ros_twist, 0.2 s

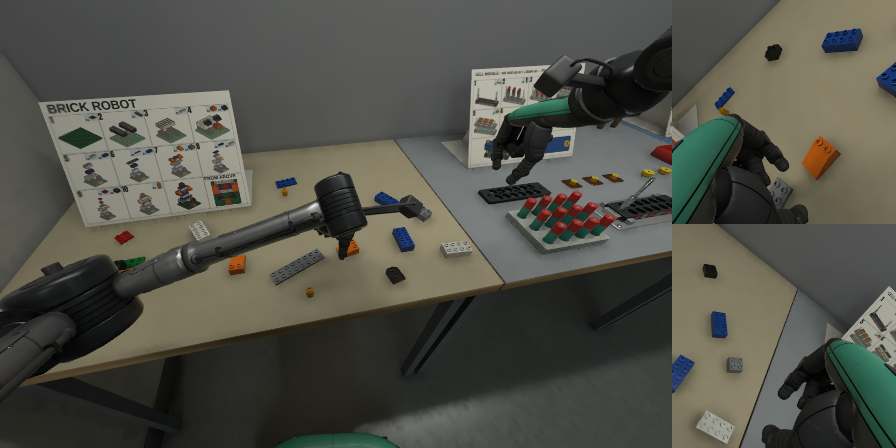R 489 -307 242, 0 -1 -100, 100 10 0, 15, tips 15 25 125, 15 68 125, 6 44 75, -10 40 67, -22 39 60. L 469 -27 81, 0 0 -100, -100 -7 0, 21, tips 15 -22 125, 15 -73 126, 6 -43 74, -10 -41 66, -21 -40 59. Base. Head -2 40. Camera 125 -3 484, 71 -3 -71, -4 -100 0

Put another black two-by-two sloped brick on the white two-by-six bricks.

right_twist: {linear: {x: 0.000, y: 0.000, z: 0.000}, angular: {x: 0.00, y: 0.00, z: 0.00}}
right_gripper: {position: 0.016}
right_thumb: {thumb_x: 0.000, thumb_y: 0.000, thumb_z: 0.000}
right_index: {index_x: 0.000, index_y: 0.000, index_z: 0.000}
right_middle: {middle_x: 0.000, middle_y: 0.000, middle_z: 0.000}
right_ring: {ring_x: 0.000, ring_y: 0.000, ring_z: 0.000}
right_little: {little_x: 0.000, little_y: 0.000, little_z: 0.000}
left_twist: {linear: {x: -0.014, y: -0.057, z: 0.045}, angular: {x: 0.00, y: 0.00, z: 0.15}}
left_gripper: {position: 0.022}
left_thumb: {thumb_x: 0.000, thumb_y: 0.010, thumb_z: 0.000}
left_index: {index_x: 0.000, index_y: -0.011, index_z: 0.000}
left_middle: {middle_x: 0.000, middle_y: 0.000, middle_z: 0.000}
left_ring: {ring_x: 0.000, ring_y: 0.000, ring_z: 0.000}
left_little: {little_x: 0.000, little_y: 0.000, little_z: 0.000}
cmd_vel: {linear: {x: 0.000, y: 0.000}, angular: {z: 0.00}}
head: {pan: 0.00, tilt: 0.00}
